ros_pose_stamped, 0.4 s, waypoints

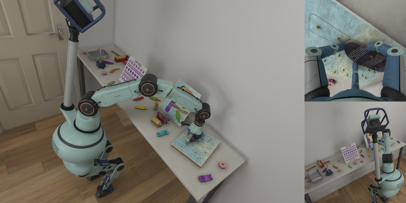R 441 -450 30, 0 0 -100, 98 18 0, 60, tips 0 -37 141, 34 19 140, -33 19 141. Base. Camera -376 -856 981, 54 55 -63, 79 -60 15
pose: {position: {x: 0.4411, y: -0.4495, z: 0.0299}, orientation: {x: -0.639, y: -0.770, z: -0.001, w: 0.001}}
gripper: {position: 0.0602}
thumb: {thumb_x: 0.0000, thumb_y: -0.0373, thumb_z: 0.1406}
index: {index_x: 0.0335, index_y: 0.0194, index_z: 0.1405}
middle: {middle_x: -0.0330, middle_y: 0.0193, middle_z: 0.1406}
base: {forward: 0.0000, left: 0.0000, turn_left: 0.000}

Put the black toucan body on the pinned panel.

pose: {position: {x: 0.4410, y: -0.4495, z: 0.0266}, orientation: {x: -0.639, y: -0.770, z: -0.001, w: 0.001}}
gripper: {position: 0.0454}
thumb: {thumb_x: 0.0000, thumb_y: -0.0362, thumb_z: 0.1405}
index: {index_x: 0.0295, index_y: 0.0185, index_z: 0.1405}
middle: {middle_x: -0.0290, middle_y: 0.0184, middle_z: 0.1405}
base: {forward: 0.0000, left: 0.0002, turn_left: 0.000}
